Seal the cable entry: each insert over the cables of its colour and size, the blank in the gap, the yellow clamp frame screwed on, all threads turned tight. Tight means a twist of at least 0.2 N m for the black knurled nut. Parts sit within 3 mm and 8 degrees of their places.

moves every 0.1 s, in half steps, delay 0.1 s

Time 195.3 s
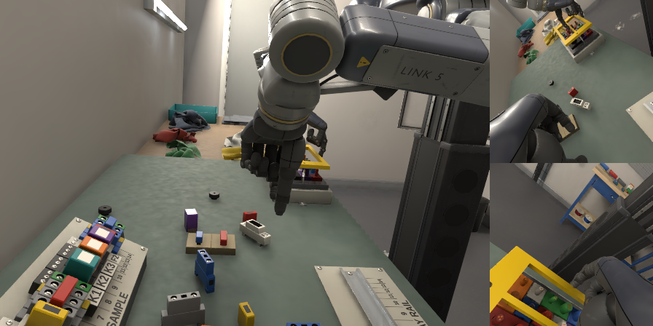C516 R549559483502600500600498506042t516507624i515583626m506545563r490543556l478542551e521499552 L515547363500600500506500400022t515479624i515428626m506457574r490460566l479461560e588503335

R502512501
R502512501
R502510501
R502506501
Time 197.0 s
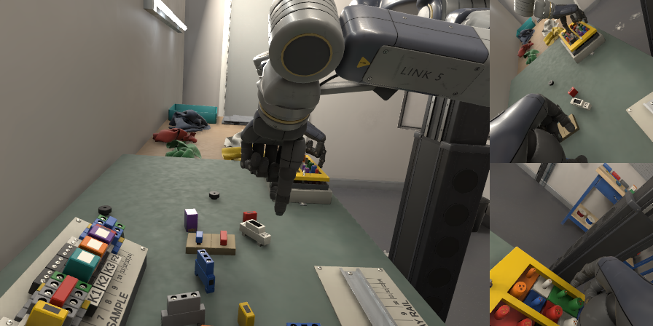C516 R549566483502600500600498508048t516504624i515588626m506545563r490543556l478542551e522503551 L515547363500600500506500400022t515479624i515428626m506457574r490460566l479461560e588503335

Rt500497500
Rt500497500
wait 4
Lt500504501i500495501m500500504
Lt500514502i501484502m499498521
Lt500525501i504476501m498478542
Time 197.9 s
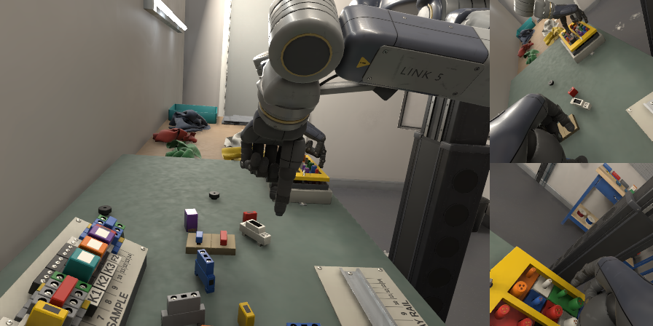C516 R549566483502600500600498508050t516501624i515588626m506545563r490543556l478542551e522503551 L515547363500600500506500400029t515483625i515422627m506458580r490460566l479461560e588503335

Lt500528498i507474498m498445545
Lt500521496i506482496m500445529
Lt500511497i505490497m502457509
Lm502481500
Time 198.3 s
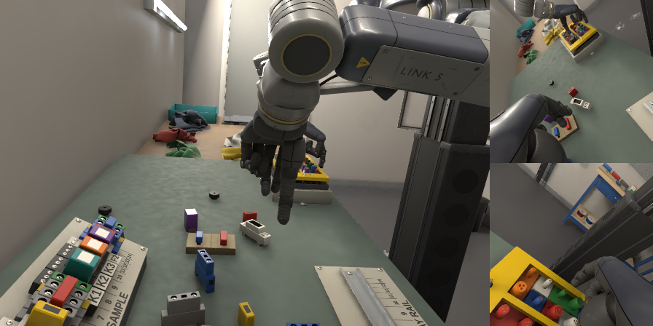C516 R549566483502600500600498508050t516501624i515588626m506545563r490543556l478542551e522503551 L515547363500600500506500400093t515510624i522398626m504406626r490460566l479461560e588503335

Rt501500499 Li502496499
hold
Lt500495501i500501500m500502500
R502480504e496486499 L486502512500494500500t500485502i500511501m500511500
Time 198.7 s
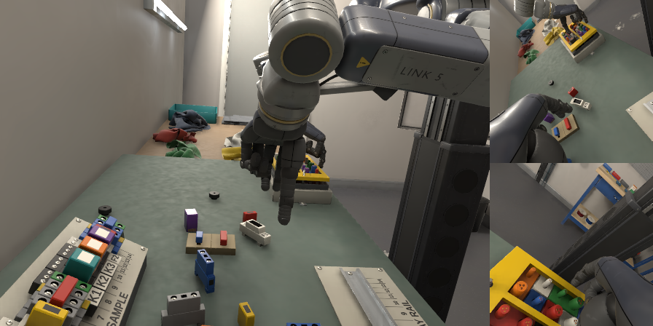C516 R549566483503600500600497508050t517502623i515588626m506545563r490543556l478542551e522503551 L515547363500600500506500400096t515512623i524395625m506394625r490460566l479461560e588503335

R502452504t499500501e494472505 L464508525500486500500t500483501i500514501m500512500
R497450508500510500500t499501501m500499505r500498503l500499503 L443514540500478500500t500486500i500512500m500512500
R492468514500524500500t499502501i500501500m500499506r500498506 L427518550500474500500t500489500i500510500m500512500
R490482520500532500500m500500506r500499505l501498506 L421518556500470500500t500486500i500511500m500512500
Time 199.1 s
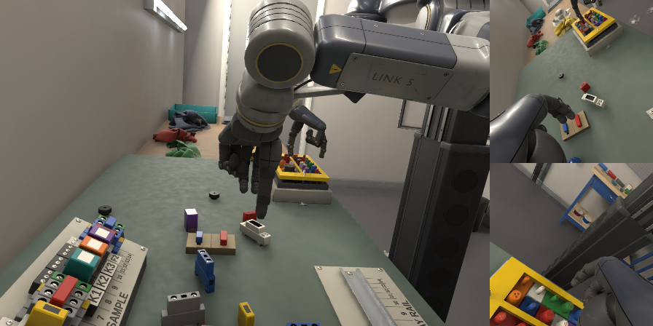C516 R548558484502600500600498502049t516502624i515588626m506544565r490541557l478541552e522499553 L505550369501600500518500402071t515495624i524410626m506407625r490460566l479461560e583504336

R490488523502536501500t499502500m500500506r500500503 L418518556499468502500t500491500i500511500m500512500e444506511
R490490523502536501500m500500506r500500502l500500503 L418518556499470502500i500511500m500512500e440502513
R489490522499536502500t500501500r500500502l500500502 L419518554499470502500t500497500i500505500m500506500e440506517
R486490522499536502500r500500502l500500502 L419520554500470503500i500505500m500505500e439508522
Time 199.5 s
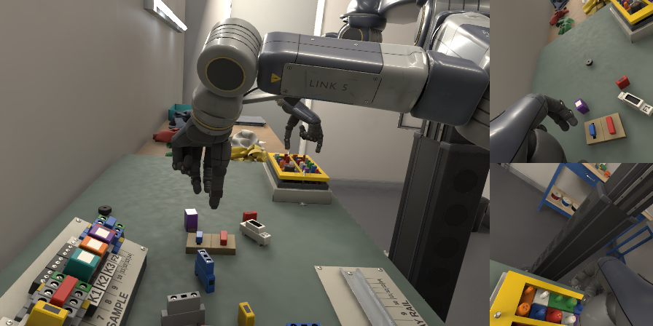C516 R545555489502600500596498472047t515504624i515589626m506544573r490541563l478540558e533497567 L485555382501600500542499409045t515484624i524424626m506423625r490460566l479461560e567507340

R486490522502536501500r500500502 L419520554500468503500t500497500m500503500e438504523
R488492523502536501500r500500502 L419520554499468502500t500501500i500501500m501500500e434500528
R488490523502536501500 L418520553499470502500t500494499i500504499m500503499r500500499l500500499e432498534
R488490523500536500500r500500502 L418520553500470503500t500499500i500501500m500501500r499500500l500499500e431498538
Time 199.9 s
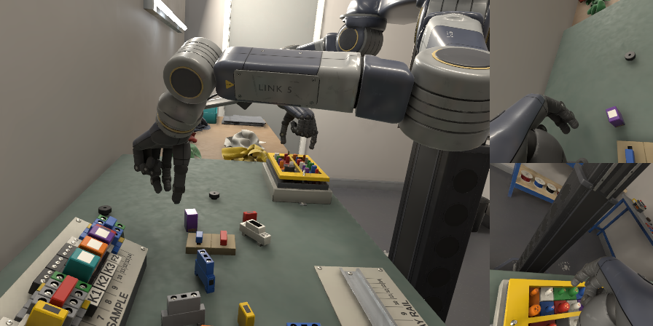C516 R542554493501600500586499450047t515504624i515589626m506544574r490541565l478540559e541496573 L469559393501600500560499420042t515482624i524426626m506425625r490460566l479461560e557507344

R486490522499536502500r500499501 L419522554500468503500t500492499i500505499m500504499r500500499l500500499
R486490522500536503500e553488530 L420524553499468502500t500500501i500499500m500500501r500500501l500500501
R489492522502536501500 L419526552499470502500
R491492518500536500500 L419526552499470502500
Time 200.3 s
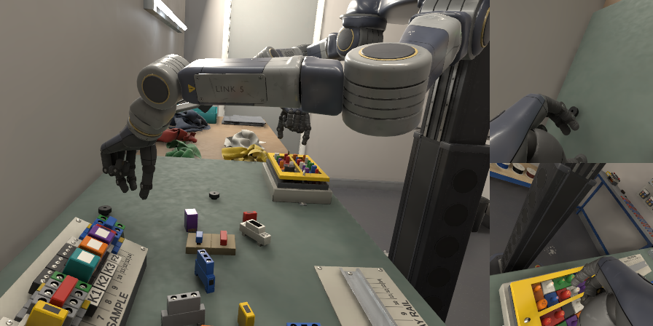C516 R538551499500600500567500426047t515504624i515589626m506544574r490540566l478540559e556493581 L449565406501600500578499438036t515479625i524428625m506427625r490460566l479461560e538506357

R490492517500536500500 L422524551500470503500t500501500
R490492517500536500500 L432520544500472503500i500499500e443490570
R490492517500536500500 L446516535499478502500
R488490519500534500500e546490512 L468508519499486502500
